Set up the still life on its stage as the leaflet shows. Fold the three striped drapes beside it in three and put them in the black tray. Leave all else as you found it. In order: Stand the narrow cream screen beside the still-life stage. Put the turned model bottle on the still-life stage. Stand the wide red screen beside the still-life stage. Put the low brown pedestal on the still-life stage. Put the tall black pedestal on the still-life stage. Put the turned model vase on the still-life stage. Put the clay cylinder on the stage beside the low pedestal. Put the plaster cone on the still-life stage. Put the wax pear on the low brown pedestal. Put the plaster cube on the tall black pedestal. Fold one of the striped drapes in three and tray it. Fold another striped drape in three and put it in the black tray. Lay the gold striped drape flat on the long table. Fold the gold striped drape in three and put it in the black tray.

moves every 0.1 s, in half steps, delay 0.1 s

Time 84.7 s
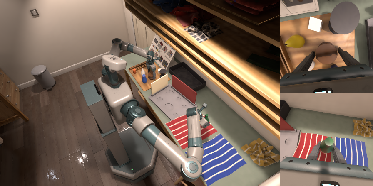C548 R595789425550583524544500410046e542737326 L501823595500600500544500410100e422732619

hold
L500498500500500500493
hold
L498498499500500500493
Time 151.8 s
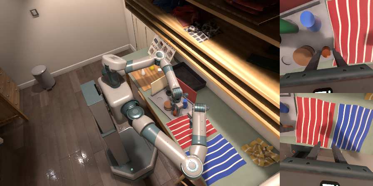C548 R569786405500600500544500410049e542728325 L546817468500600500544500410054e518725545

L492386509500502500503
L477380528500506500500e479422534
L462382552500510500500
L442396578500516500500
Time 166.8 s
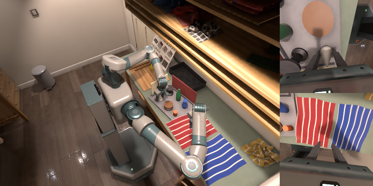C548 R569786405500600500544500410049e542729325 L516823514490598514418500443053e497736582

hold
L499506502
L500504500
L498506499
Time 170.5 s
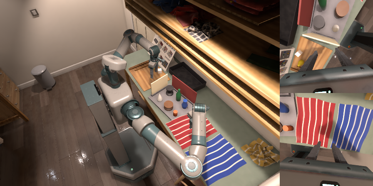C548 R569786405500600500544500410049e542729325 L506771547494600504454501411078e458706608

L466504614498454495500
L468506615498454495500
L467508617498454495500
L470512619498454495500
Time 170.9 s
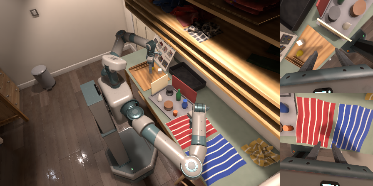C548 R569786405500600500544500410049e542729325 L501772564497600501477500403078e439710615

L474518623500454496503e404528515
L482524625500456496500e419526509
L488532627502456497500e433522506
L497540624501460498500
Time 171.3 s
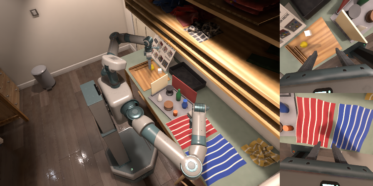C548 R568786405500600500544500410049e542729325 L498775583499600499502499400081e423715618

L504544624501462498500
L507548621501464498500
L509550622503464499500
L510552620503464499500
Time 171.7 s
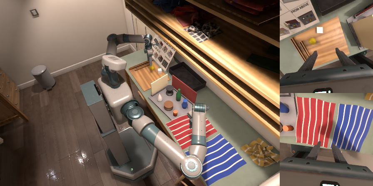C548 R569786405500600500544500410049e542729325 L499783605500600499525499403081e415720619

L512558617503466499500
L514572602503470499500
L512590585503478499500e520526502
L513608558503486499500e522528501
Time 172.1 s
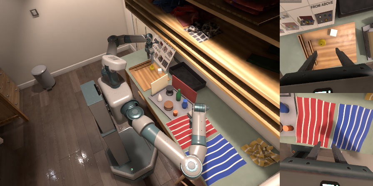C548 R568786406500600500544500410049e542729325 L501794622500600499541499409081e416724619

L512618536
L509618517
L506610506
L503592502501500498500
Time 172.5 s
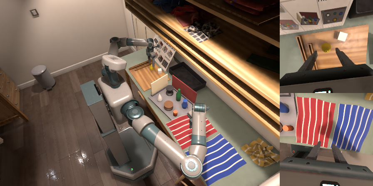C548 R568786405500600500544500410049e542729325 L503810627499600500544500410081e419728619

L502576501
L500556500
L499540497
L499524497
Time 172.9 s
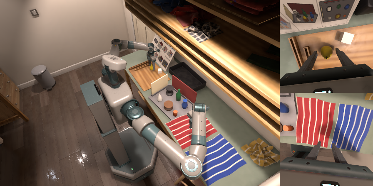C548 R568786406500600500544500410049e542729325 L503822627500600500544500410081e421733619

hold
L498502499
hold
hold
L498498499500500500496
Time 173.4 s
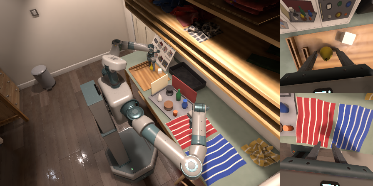C548 R568786405500600500544500410049e542729325 L503825627500600500544500410081e421734619

hold
L498498499500500500496
hold
L498498499500500500496
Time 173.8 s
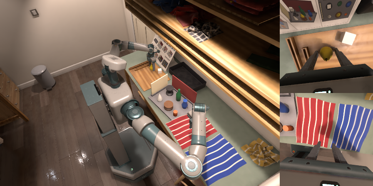C548 R568786405500600500544500410049e542729325 L503825627500600500544500410073e421734619

hold
L498498499500500500496
hold
L498498499500500500496
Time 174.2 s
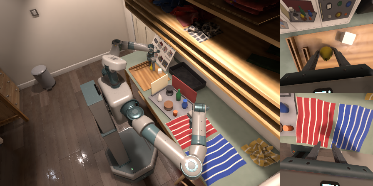C548 R568786405500600500544500410049e542729325 L503825627500600500544500410065e421734619

hold
L498498499500500500496
hold
L498498499500500500496
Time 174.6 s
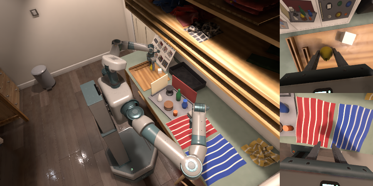C548 R568786405500600500544500410049e542729325 L503825627500600500544500410057e421734619

hold
L498498499500500500496
hold
L498498499501500498496
L498498499501500498505
hold
L498498499500500500500
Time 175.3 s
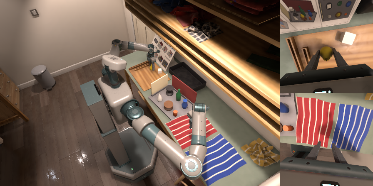C548 R568786405500600500544500410049e542729325 L503825627500600500544500410055e421734619

hold
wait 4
L501498498
hold
hold
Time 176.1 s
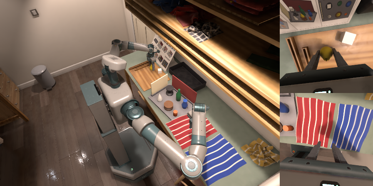C548 R568786405500600500544500410049e542729325 L503825627500600500544500410055e421734619

L498498499
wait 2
L498490499
L498480499
L498462499
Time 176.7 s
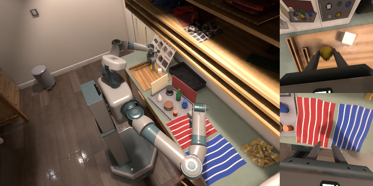C548 R568786405500600500544500410049e542729325 L503824627500600500544500410055e421734619

L498444499
L499424497e495470502
L500406496e496464500
L499392486e496456500
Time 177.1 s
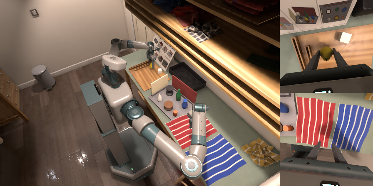C548 R568786406500600500544500410049e542729325 L503816627501600500544500410055e420732619

L496382470
L492384445
L488394424
L483410403
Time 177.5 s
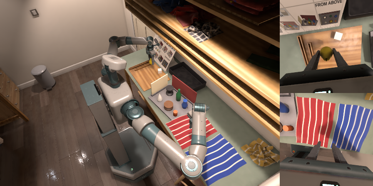C548 R568786406500600500544500410049e542729325 L503798622501600500544500410055e418725619

L484420390
L483428383
L483430380
L484432378e518466496
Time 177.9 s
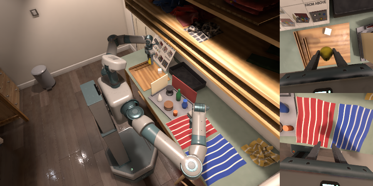C548 R568786405500600500544500410049e542729325 L500786606501600501544500410055e416721619

L484432378
L489436377
L495442374
L506452370
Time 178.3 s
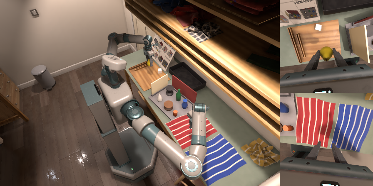C548 R568786405500600500544500410049e542729325 L498776587501600501544500410055e418716619

L516462369
L526474368
L538482368e615462475
L544490369e624462467
